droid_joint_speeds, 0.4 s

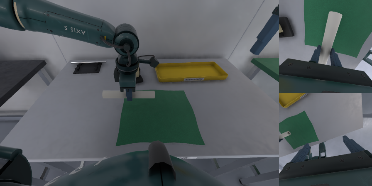R joints -17 138 38 98 -44 94 -147, 392 -277 284, 0 0 -100, 0 -100 0, 110. L joints 120 27 -116 111 -71 72 -6, 407 91 76, 5 2 -100, -99 -15 -5, 30. Torso joints 261. Base. Head 8 45. Camera 110 11 391, 70 10 -71, 14 -99 0

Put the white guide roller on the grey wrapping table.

[0.00, 0.00, 0.00, -0.01, 0.00, 0.00, 0.00, 0.00, -0.11, -0.69, 0.19, -0.15, 0.11, -0.12, 0.50, 1.00, -0.002, 0.000, 0.000, 0.000, 0.00, 0.00]
